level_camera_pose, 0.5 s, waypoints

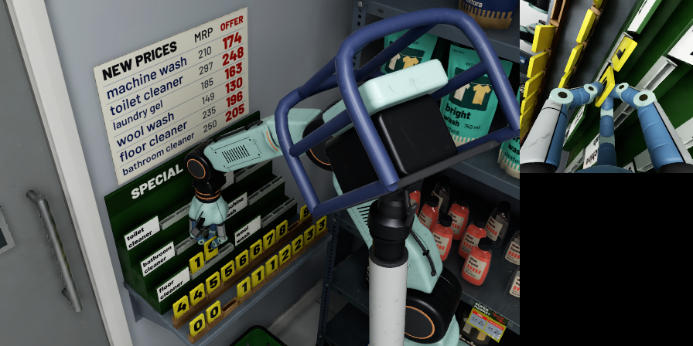R -123 974 937, -2 100 -1, -72 -1 69, 2, tips 0 -12 147, 6 4 146, -5 4 146. Base. Camera 1954, 0 63 78, 100 0 0
R469744484498600499428499569002t500500500i500500500m500500500 B500500500

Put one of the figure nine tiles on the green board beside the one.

R469745484499600499428499569002t500515492i484490488m517489488
